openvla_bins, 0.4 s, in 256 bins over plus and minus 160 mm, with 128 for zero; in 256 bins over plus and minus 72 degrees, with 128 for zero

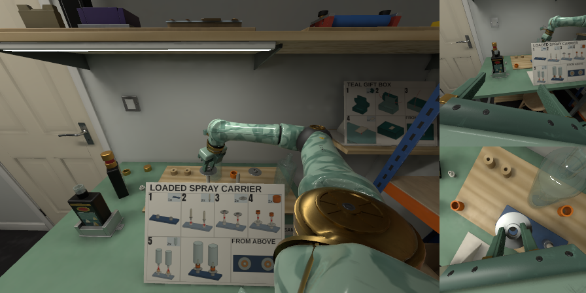R -51 91 653, -25 70 67, 73 -31 60, 31. L -409 289 71, 12 -27 96, 95 30 -4, 110. Base. Head -54 29. Camera 575, 0 -88 -48

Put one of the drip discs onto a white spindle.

126 145 136 128 128 128 49 128 128 128 128 128 128 255 128 128 128 128 128
